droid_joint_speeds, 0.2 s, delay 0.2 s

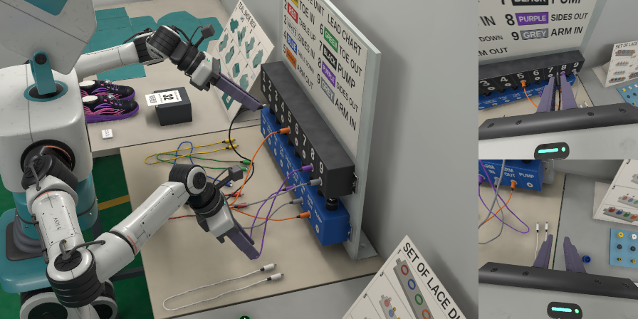R joints 120 88 -111 127 -104 73 -138, 451 -378 1022, 50 -1 -87, -2 -100 0, 26. L joints 96 4 -62 95 50 -92 72, 545 -108 1228, 73 -33 -60, -25 -95 21, 13. Torso joints 381. Base. Camera 144 -1413 2047, 22 78 -58, 96 -28 -2

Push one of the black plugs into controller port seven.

[0.04, -0.01, 0.04, -0.02, 0.06, 0.05, -0.02, 0.79, -0.35, -0.11, -0.20, -0.42, -0.16, 0.32, 0.27, 1.00, -0.022, 0.000, 0.000, 0.00]
